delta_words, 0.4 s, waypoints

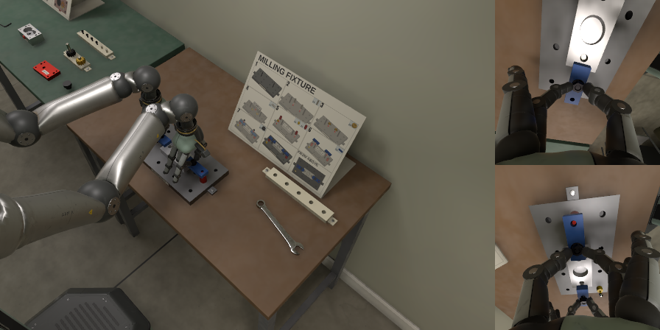R -173 1064 801, -1 100 1, -72 0 -70, 14, tips 0 -17 145, 23 85 142, 0 14 146, -23 85 142. L -286 1064 911, 0 100 0, -55 0 -84, 13, tips 0 17 145, 23 -86 142, 0 -14 146, -23 -84 142. Base. Camera 1158, 0 81 59, 100 0 0

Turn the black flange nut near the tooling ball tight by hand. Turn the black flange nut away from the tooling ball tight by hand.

R right 0 tipnear 1 cw 3 open 5t500498500i500501500m500503500r500502499 L left 2 away 1 tipnear 1 cw 3 open 3t500502500i500499499m500499500r500499499 B500500500
